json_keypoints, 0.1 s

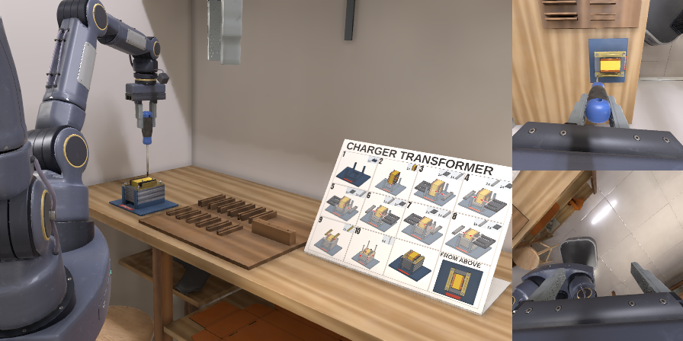R 346 -279 482, 0 0 -100, 0 -100 0, 110. L 248 662 247, -1 2 -100, -86 -50 0, 31. Base. Camera 260 -889 493, 20 95 -25, 98 -20 3
{"right": {"points": [346.2, -278.5, 601.6, 346.0, -213.6, 481.6, 346.0, -343.6, 481.6]}, "left": {"points": [249.2, 659.7, 366.5, 225.8, 648.9, 246.6, 270.2, 674.8, 246.6]}, "base": [0.0, 0.0, 0.000]}

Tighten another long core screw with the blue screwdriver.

{"right": {"points": [346.1, -278.6, 601.5, 346.0, -213.5, 481.5, 346.0, -343.5, 481.4]}, "left": {"points": [249.8, 660.5, 366.3, 236.8, 643.6, 246.4, 258.3, 679.7, 246.3]}}
